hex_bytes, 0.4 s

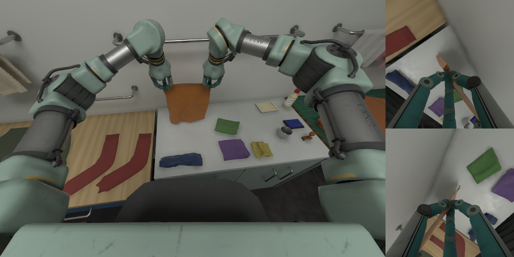R 83 361 552, -3 93 36, 7 36 -93, 0, tips 0 -8 148, 5 4 147, -5 5 148. L -133 355 536, -2 94 35, -8 -35 93, 0, tips 0 7 148, 5 -6 148, -6 -5 148. Base. Head 0 52. Camera 1094, 0 79 62, 100 0 0

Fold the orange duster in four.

7F97D981E81A8027F8DD080080080080080080080080080080082C8207D9806801DAB800800800800800800800800800800800800800800
